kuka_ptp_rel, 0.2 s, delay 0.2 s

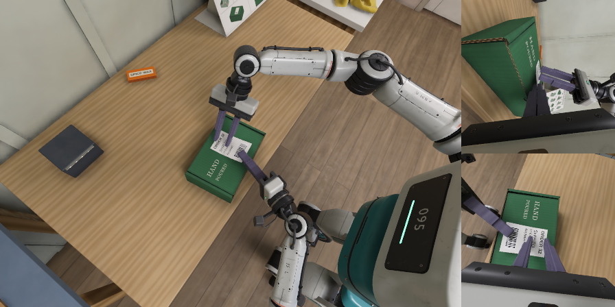R joints 93 11 -97 44 119 -78 -66, 601 -25 97, -7 40 -91, 99 13 -2, 30. L joints 21 22 -57 121 -25 -54 150, 517 -16 94, 90 -39 -21, 24 3 97, 0. Torso joints 285. Base. Camera 445 260 743, 15 -37 -92, -82 -56 9

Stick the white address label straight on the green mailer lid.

R: PTP_REL {A1 0.00, A2 -0.02, A3 0.01, A4 -0.05, A5 0.00, A6 -0.03, A7 -0.02}
L: GRIP(0.0)
